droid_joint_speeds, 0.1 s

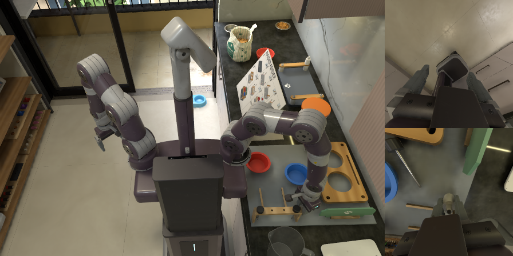R joints 123 26 34 107 0 12 -53, -114 -460 52, -1 -1 -100, -94 -34 1, 26. L joints 45 19 14 136 0 10 -5, 238 368 121, 0 0 -100, 64 -77 0, 94. Torso joints 767. Base. Camera -653 -27 1260, 64 1 -77, -4 -100 -4

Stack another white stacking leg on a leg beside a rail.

[-0.32, -0.43, -0.14, 0.27, -0.02, 0.26, 0.26, 1.00, -0.01, -0.01, 0.00, 0.01, -0.01, 0.00, 0.01, 0.00, 0.000, 0.000, 0.000, 0.00]
